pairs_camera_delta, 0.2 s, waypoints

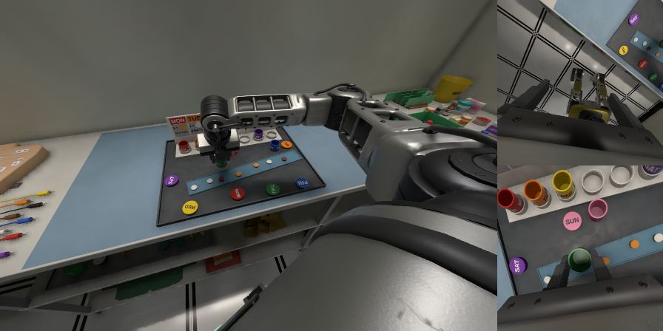R -93 -24 552, -9 42 90, 97 -18 19, 38. L -282 32 90, 0 70 72, 80 -43 42, 110. Base. Head -37 46. Camera 460, 0 -70 -72

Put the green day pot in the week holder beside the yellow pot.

R: position x=+5 y=-44 z=+35 rotation rx=+0.4 ry=+0.0 rz=+0.0 grip=-4 | L: position x=+0 y=+0 z=+0 | base forward=+0 left=+0 turn_left=+0.0 | head pan=+0.1 tilt=+0.0
